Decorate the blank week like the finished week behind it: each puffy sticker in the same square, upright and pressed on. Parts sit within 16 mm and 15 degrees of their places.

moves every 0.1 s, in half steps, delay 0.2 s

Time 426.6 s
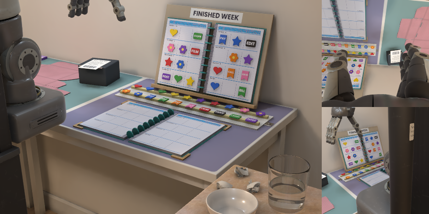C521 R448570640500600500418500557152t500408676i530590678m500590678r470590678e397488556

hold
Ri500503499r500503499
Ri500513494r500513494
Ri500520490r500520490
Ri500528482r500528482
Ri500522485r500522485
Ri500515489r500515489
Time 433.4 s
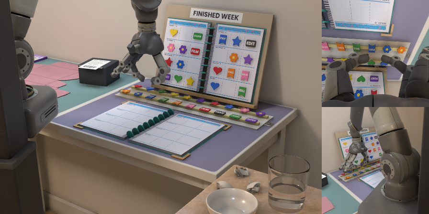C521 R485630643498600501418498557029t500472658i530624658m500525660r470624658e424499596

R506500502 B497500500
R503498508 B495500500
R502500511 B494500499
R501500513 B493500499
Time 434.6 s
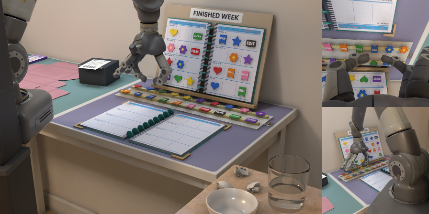C521 R487630641498600501419498558029t500472658i530624658m500525660r470624658e425503591

R505498530 B485500500
R507500531 B484500500
R507500531 B483500500
R507500531 B483500500
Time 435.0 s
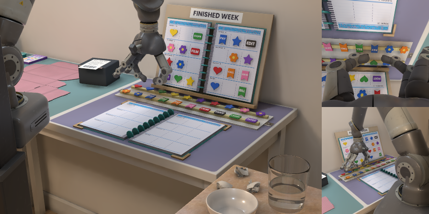C521 R487630641498600501419498558029t500472658i530624658m500525660r470624658e425506589

R507500531 B484500500
R507500531 B484500500
R507500531 B484500500
R507500531 B485500500
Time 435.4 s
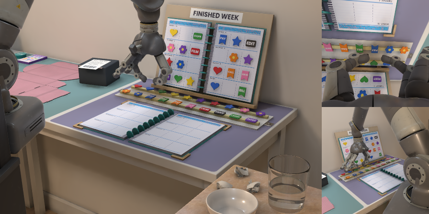C521 R487630641498600501419498558029t500472658i530624658m500525660r470624658e425509586

R505500530 B485500500
R504500529 B486500500
R505498526 B487500500
R506500524 B487500500
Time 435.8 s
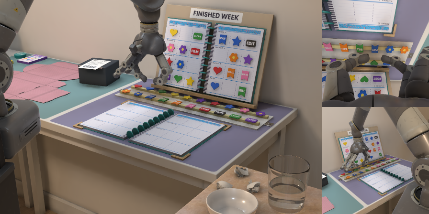C521 R487631641498600501419498558029t500472658i530624658m500525660r470624658e425512583

R504502523 B488500500
R505500519 B490500500
R503500519 B491500500
R504500517 B492500500
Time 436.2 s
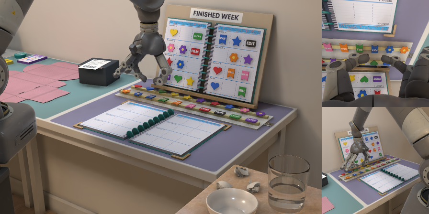C521 R487630641498600501419498558029t500472658i530624658m500525660r470624658e425515580

R502500511 B493500500
R503500510 B494500500
R502500507 B496500500
R500500504 B498500500
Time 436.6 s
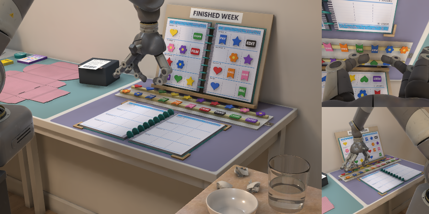C521 R487630641498600501419498558029t500472658i530624658m500525660r470624658e425516579

hold
hold
hold
R499512502
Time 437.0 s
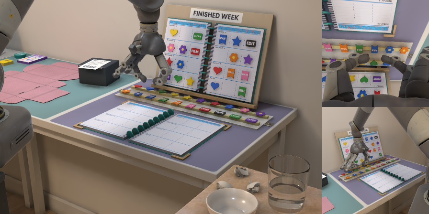C521 R487631641498600501419498558029t500472658i530624658m500525660r470624658e425517579

R501528503
R501540503
R500542500
R501540498
